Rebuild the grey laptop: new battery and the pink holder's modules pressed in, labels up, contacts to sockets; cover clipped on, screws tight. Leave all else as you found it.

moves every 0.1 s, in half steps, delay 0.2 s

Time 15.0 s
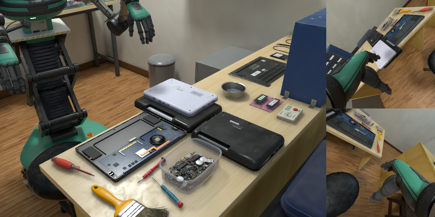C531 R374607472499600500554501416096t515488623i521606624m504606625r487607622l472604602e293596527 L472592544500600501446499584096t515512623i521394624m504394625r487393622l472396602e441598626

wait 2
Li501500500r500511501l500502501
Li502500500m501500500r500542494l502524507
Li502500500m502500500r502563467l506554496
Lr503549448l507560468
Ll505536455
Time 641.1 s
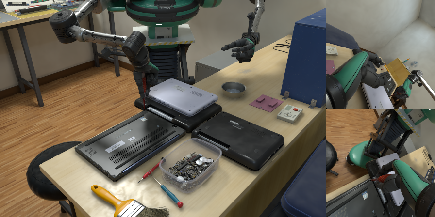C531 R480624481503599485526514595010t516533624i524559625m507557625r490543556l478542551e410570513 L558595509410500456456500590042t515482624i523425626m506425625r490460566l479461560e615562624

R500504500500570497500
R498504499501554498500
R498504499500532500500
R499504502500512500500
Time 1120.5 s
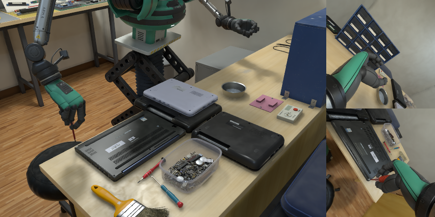C531 R429619429481598496593517467009t516533624i524559625m505556625r490543556l478542551e436501479 L590595575479500402402500521042t515482624i523425626m506425625r490460566l479461560e535562691

R500500503499398502500
R499500504499392502500
R499500504499392502500
R497500503499396502500
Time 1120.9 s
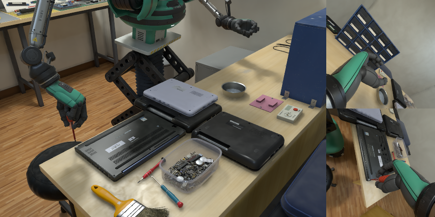C531 R429619429484598487598517511009t516533624i524559625m505556625r490543556l478542551e435504476 L590594575479500402402500521042t515482624i523425626m506425625r490460566l479461560e535562691

R497500503500428500500
R499498502500470500500
R500498500500494500500
hold
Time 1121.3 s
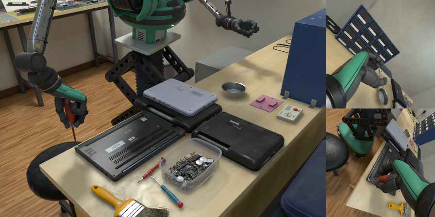C531 R429619429496598479568518571009t516533624i524559625m505556625r490543556l478542551e436508473 L590595575478500402402500522042t515482624i523425626m506425625r490460566l479461560e535562691

R500500500500498500500
R500500500500466500500
R497500500499426502500
R496500499499402502500
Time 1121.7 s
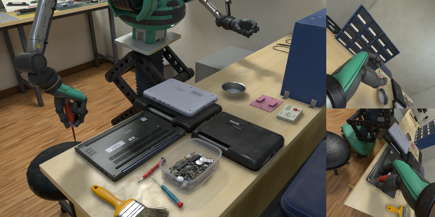C531 R429619429497598479565518574009t516533624i524559625m505556625r490543556l478542551e436508473 L590594575479500402402500521042t515482624i523425626m506425625r490460566l479461560e535562691

R496500499499396502500t501516494i497489496
R496500499497396500500e521494494
R496500499497398500500
R497500500500430500500
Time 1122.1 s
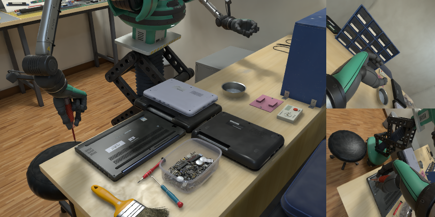C531 R429619429509598481509519598009t516533624i524559625m505556625r490543556l478542551e438509471 L590595575479500402402500521042t515482624i523425626m506425625r490460566l479461560e535562691

R500498500502472501500
hold
R500500500
hold
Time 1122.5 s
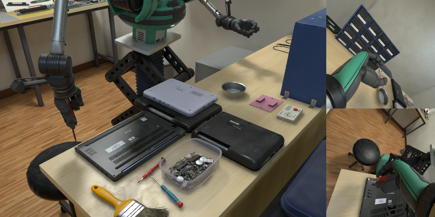C531 R429619429518598487460519590009t515533624i524559625m505556625r490543556l478542551e441508471 L590595575479500402402500521042t515482624i523425626m506425625r490460566l479461560e535562691

hold
R498498499499458502500
R500498497497414503500
R500498497497396503500
R501500498496396505500t501516495m501497499
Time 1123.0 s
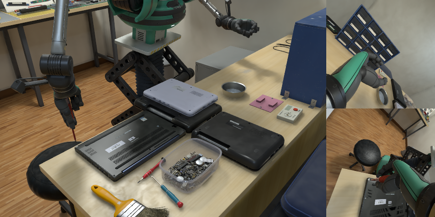C531 R428620429518598489451519585009t515533624i524559625m505556625r490543556l478542551e442507471 L590594575479500402402500521042t515482624i523425626m506425625r490460566l479461560e535562691

R501498498495396503500
R501498498496402502500
R502498501499438502500
R502500501499476502500
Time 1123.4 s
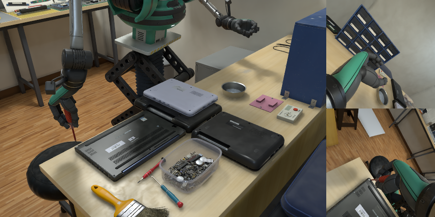C531 R428620429519598502406518527010t515533624i524559625m506556625r490543556l478542551e445501474 L590595575479500402402500521042t515482624i523425626m506425625r490460566l479461560e535562691

R500500500
hold
R497500500
R496506499
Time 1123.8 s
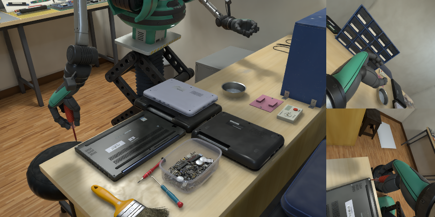C531 R429620429517598507402517499010t515533624i524559625m506556625r490543556l478542551e447498476 L590595575479500402402500521042t515482624i523425626m506425625r490460566l479461560e535562691

R496514499
R496512499
hold
R500502500
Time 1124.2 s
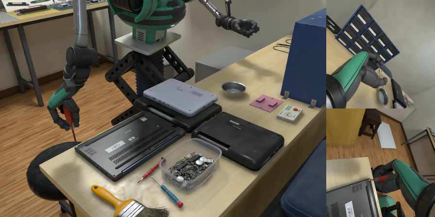C531 R428621429517598507401517500010t515533624i524559625m506556625r490543556l478542551e447499475 L590594575479500402402500521042t515482624i523425626m506425625r490460566l479461560e535562691

hold
R500502500
hold
hold
